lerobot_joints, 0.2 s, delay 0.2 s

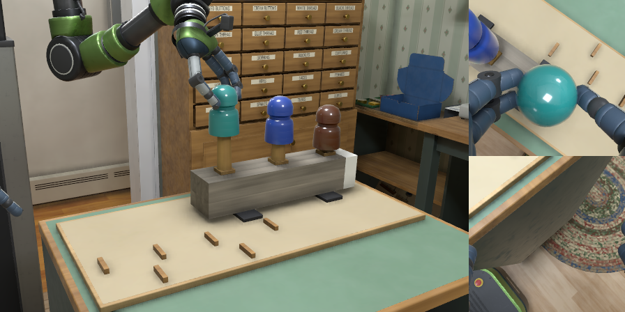R joints -11 4 90 48 -97 39, 515 -7 83, 39 43 -82, 80 -60 7, 126, tips 0 -75 146, 12 74 147, -12 74 147. L joints 35 -2 125 41 -93 89, 492 412 239, 44 27 -85, 52 -85 0, 45, tips 0 32 145, 12 -29 146, -12 -31 146. Torso joints 770. Base. Camera 1310 -26 433, -83 47 -32, 49 87 2
{"right_j1.pos": -10.6, "right_j2.pos": 4.2, "right_j3.pos": 90.4, "right_j4.pos": 48.2, "right_j5.pos": -97.5, "right_j6.pos": 38.5, "right_grip.pos": 100, "right_thumb_x.pos": 0.0, "right_thumb_y.pos": -74.8, "right_thumb_z.pos": 145.6, "right_index_x.pos": 11.5, "right_index_y.pos": 73.6, "right_index_z.pos": 146.7, "right_middle_x.pos": -11.5, "right_middle_y.pos": 73.6, "right_middle_z.pos": 146.7, "left_j1.pos": 34.6, "left_j2.pos": -1.8, "left_j3.pos": 125.0, "left_j4.pos": 41.5, "left_j5.pos": -93.1, "left_j6.pos": 89.1, "left_grip.pos": 36, "left_thumb_x.pos": 0.0, "left_thumb_y.pos": 32.0, "left_thumb_z.pos": 145.0, "left_index_x.pos": 11.5, "left_index_y.pos": -28.9, "left_index_z.pos": 146.2, "left_middle_x.pos": -11.5, "left_middle_y.pos": -31.0, "left_middle_z.pos": 146.4, "t1.pos": 769.8, "forward.pos": 0.0, "left.pos": 0.0, "turn_left.pos": 0.0}

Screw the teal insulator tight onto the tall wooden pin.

{"right_j1.pos": -10.7, "right_j2.pos": 4.2, "right_j3.pos": 90.4, "right_j4.pos": 48.1, "right_j5.pos": -97.5, "right_j6.pos": 38.6, "right_grip.pos": 100, "right_thumb_x.pos": 0.0, "right_thumb_y.pos": -74.8, "right_thumb_z.pos": 145.6, "right_index_x.pos": 11.5, "right_index_y.pos": 73.6, "right_index_z.pos": 146.8, "right_middle_x.pos": -11.5, "right_middle_y.pos": 73.6, "right_middle_z.pos": 146.8, "left_j1.pos": 19.4, "left_j2.pos": -3.2, "left_j3.pos": 126.6, "left_j4.pos": 6.9, "left_j5.pos": -74.8, "left_j6.pos": 129.2, "left_grip.pos": 44, "left_thumb_x.pos": 0.0, "left_thumb_y.pos": 38.0, "left_thumb_z.pos": 145.1, "left_index_x.pos": 11.5, "left_index_y.pos": -36.0, "left_index_z.pos": 146.3, "left_middle_x.pos": -11.5, "left_middle_y.pos": -37.1, "left_middle_z.pos": 146.4, "t1.pos": 769.9, "forward.pos": 0.0, "left.pos": -0.1, "turn_left.pos": 0.0}
